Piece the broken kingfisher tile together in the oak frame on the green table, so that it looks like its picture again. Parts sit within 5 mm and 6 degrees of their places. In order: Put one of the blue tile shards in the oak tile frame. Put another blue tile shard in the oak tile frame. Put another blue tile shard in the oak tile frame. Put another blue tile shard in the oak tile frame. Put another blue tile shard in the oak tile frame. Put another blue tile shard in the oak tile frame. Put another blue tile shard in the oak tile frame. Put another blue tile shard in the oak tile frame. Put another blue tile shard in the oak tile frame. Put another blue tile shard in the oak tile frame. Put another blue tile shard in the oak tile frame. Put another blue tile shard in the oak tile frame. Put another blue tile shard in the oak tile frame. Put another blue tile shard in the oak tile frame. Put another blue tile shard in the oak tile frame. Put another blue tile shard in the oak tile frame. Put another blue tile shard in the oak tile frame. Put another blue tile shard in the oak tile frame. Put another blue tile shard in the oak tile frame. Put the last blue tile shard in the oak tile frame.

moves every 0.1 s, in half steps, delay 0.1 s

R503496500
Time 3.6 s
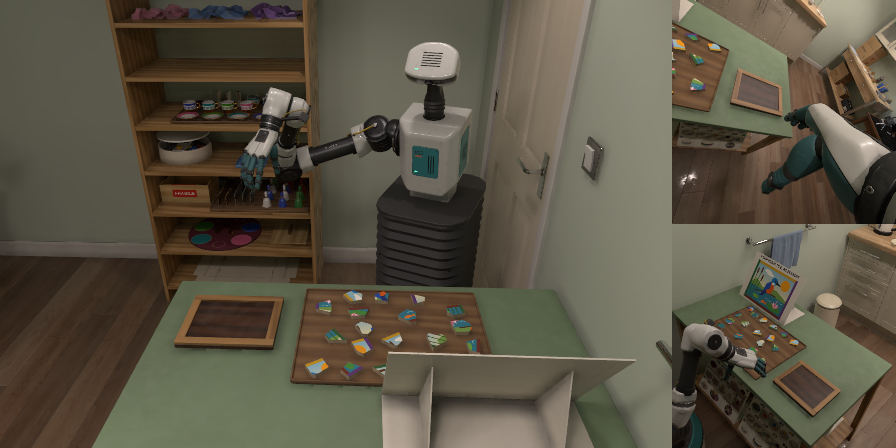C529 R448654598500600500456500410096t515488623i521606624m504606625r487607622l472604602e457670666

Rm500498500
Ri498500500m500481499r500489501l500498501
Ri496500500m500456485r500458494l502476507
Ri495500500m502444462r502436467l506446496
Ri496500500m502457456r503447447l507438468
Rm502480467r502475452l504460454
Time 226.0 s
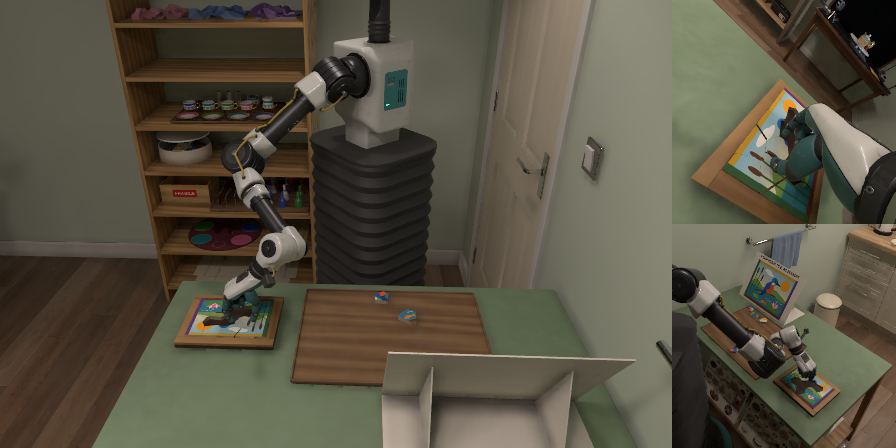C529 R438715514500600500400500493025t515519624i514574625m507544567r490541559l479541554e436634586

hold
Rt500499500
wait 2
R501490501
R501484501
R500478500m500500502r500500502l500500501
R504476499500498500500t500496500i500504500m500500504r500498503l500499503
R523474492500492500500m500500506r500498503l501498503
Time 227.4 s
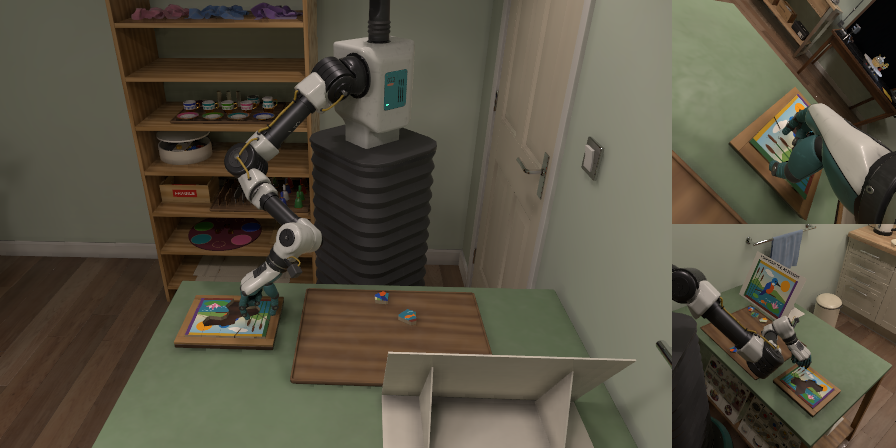C529 R455708509500600500405500469031t514515624i515579625m506543574r491539564l479539559e442641586

R609490470500458500500l500500501
R606492470499458501500r499501501
R606492470499460501500
R607492471499460501500
R609494470499458499500
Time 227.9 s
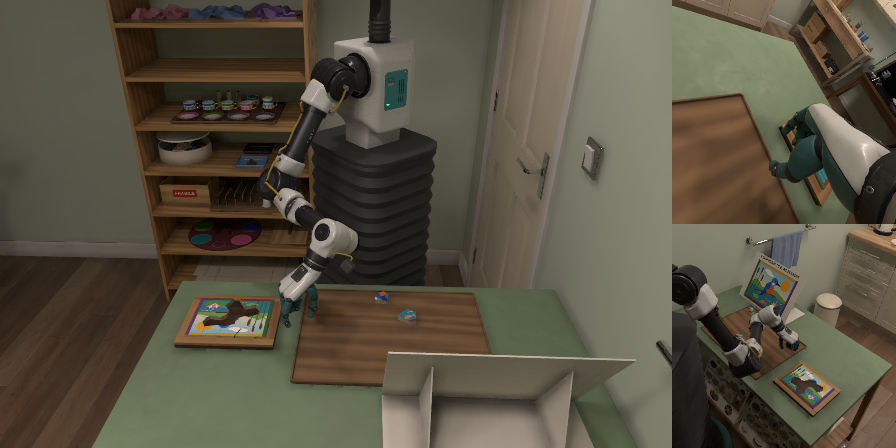C529 R479706502500600500419500441031t514515624i515579625m506543574r490540566l479539560e459655588

R607496471499458499500
R607498471500458500500
R606498473499460501500
R606500470497460500500
R607500471499458499500
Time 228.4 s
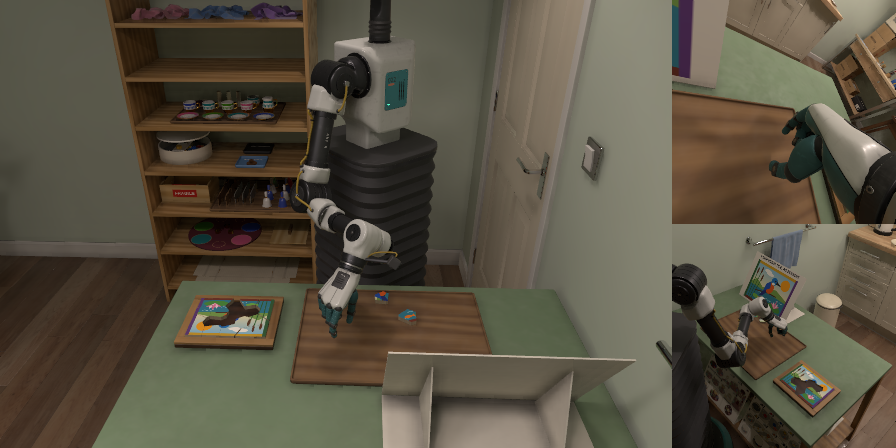C529 R508706493499600500448499415031t514515624i515579625m506543574r490540566l479539560e486664587

R604502471499458499500
R606502473499458499500
R604504471497460500500
R606504473497460500500
R606506473500460500500
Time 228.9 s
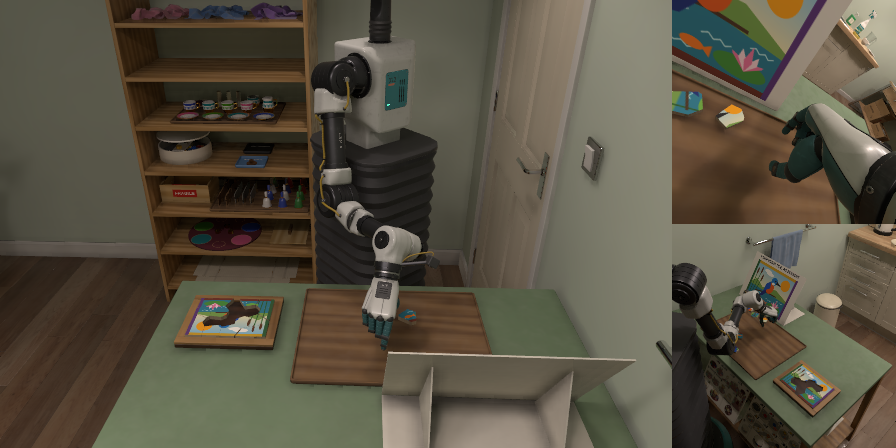C529 R534707485499600499481499402031t514515624i515579625m506543574r490540566l479539560e504664582

R606506473500458500500
R604508471499460499500
R603510473499460499500
R594512475499464499500
R580510480499468499500
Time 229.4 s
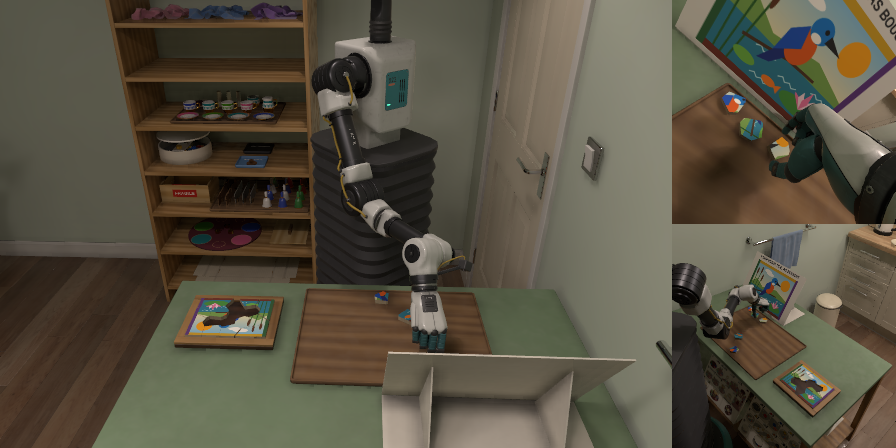C529 R559710477500600499515499401031t514515624i515579625m506543574r490540566l479539560e521657574

R559512487499476499500
R539510491499484499500
R519506496
hold
hold
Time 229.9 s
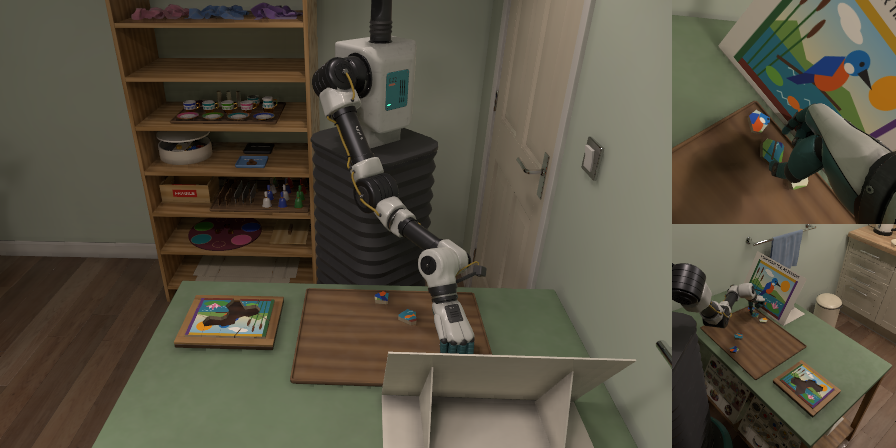C529 R569713474500600498527498404031t514515624i515579625m506543574r490540566l479539560e526652570

hold
hold
hold
R498496504
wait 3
R500510503
R500524503
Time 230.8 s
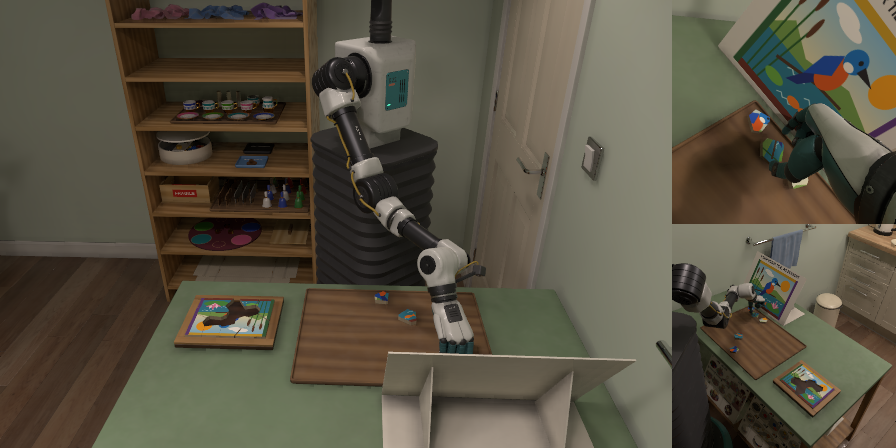C529 R568713475500600498527498404031t514515624i515579625m506543574r490540566l479539560e526652570

R501528504
R500520503
R501512504
R500506503
hold
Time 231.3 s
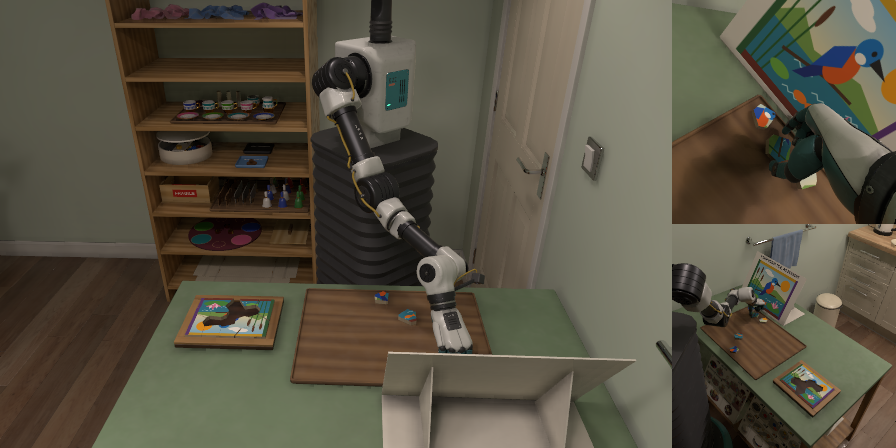C529 R568719475500600499527498404031t514515624i515579625m506543574r490540566l479539560e527651569

R500498503
hold
Rt501505500i500495500
hold
hold
Rt500504500i500495500
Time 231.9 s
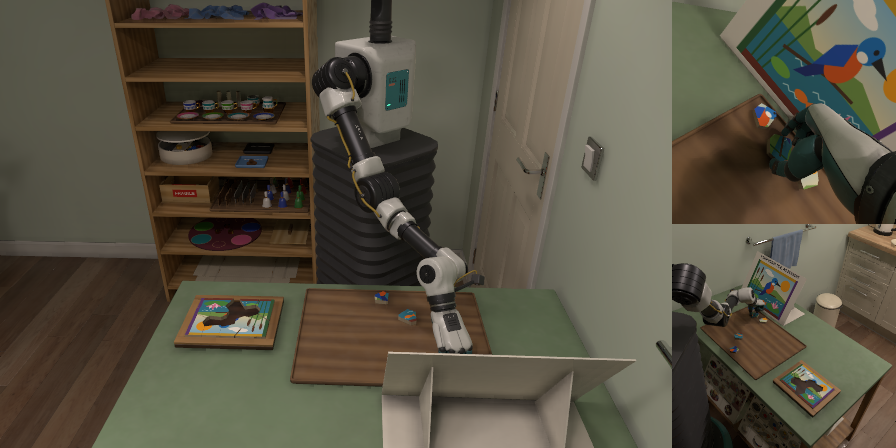C529 R568719475500600498527498404025t515519624i515574625m507543574r490540566l479539560e527651569

Rt500504500i500495500
Rt499500500i500498500
Rt500503499i500497499m500500499l500501499
Rt500505499i500495499m500500497r500500497l501501498
Rt501507499i500494499l501500497
Rm500500497l501500497
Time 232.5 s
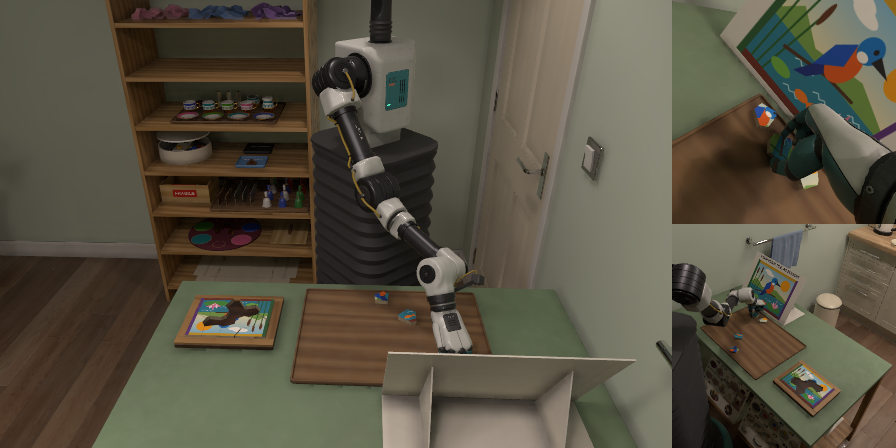C529 R568719475500600498527498404023t515520624i515572625m507543572r490540564l479539558e527651569

Rm500500497r500500497
Rm500500497l500500498
Rm500500497r500501498l500501498
R500494503
R500484503
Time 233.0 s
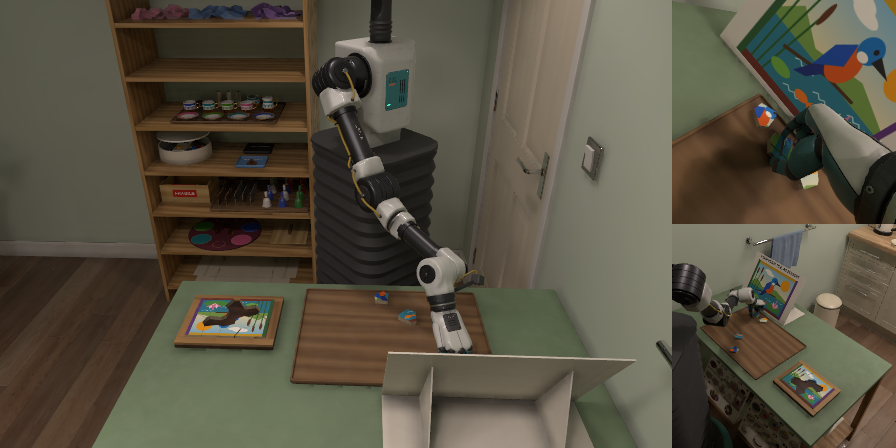C529 R568719475500600498527498404022t515521624i515572625m507544568r490540561l479540555e527651569

R500470503t500505499m500501499r500501498l500501499
R500456503
R497452503
R481460509500508500500
R460472518500516500500
